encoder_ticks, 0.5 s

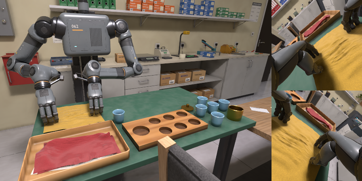R joints -20 43 -24 132 7 -59 40, 420 -229 17, 2 6 -100, 100 6 2, 44, tips 18 15 123, 26 76 124, 6 76 124, -15 76 121. L joints 17 20 -67 112 -12 -84 72, 421 -51 17, 2 -5 -100, -100 6 -2, 42, tips 16 -17 123, 26 -76 125, 6 -76 124, -15 -77 121. Torso joints 670. Base. Camera 1167 -160 381, -86 39 -34, 42 91 1
1822,2532,1779,3545,2132,1374,2499,44,18,15,123,26,76,124,6,76,124,-15,76,121,2240,2273,1285,3323,1907,1091,2867,42,16,-17,123,26,-76,125,6,-76,124,-15,-77,121,670,0,0,2048

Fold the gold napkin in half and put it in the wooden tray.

1825,2530,1777,3539,2131,1378,2498,41,15,19,124,26,76,124,6,76,125,-15,76,121,2242,2271,1286,3316,1907,1096,2867,37,17,-21,123,26,-74,125,6,-75,124,-14,-71,121,670,0,0,2048
